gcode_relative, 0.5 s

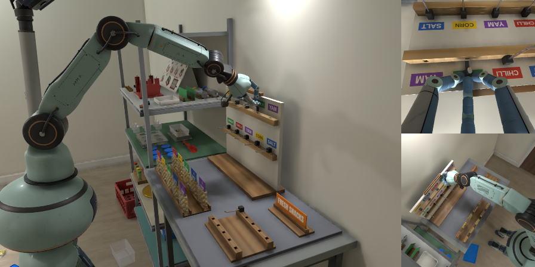R 752 -58 372, 77 6 -64, 30 84 45, 11, tips 0 -16 146, 13 8 147, 8 -5 130. Base. Camera 102 -1073 636, 35 88 -31, 92 -38 -4

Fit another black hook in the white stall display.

G91 G1 X2.8 Y0.4 Z-11.7 A0.7 B-0.1 C-0.1 S0.0
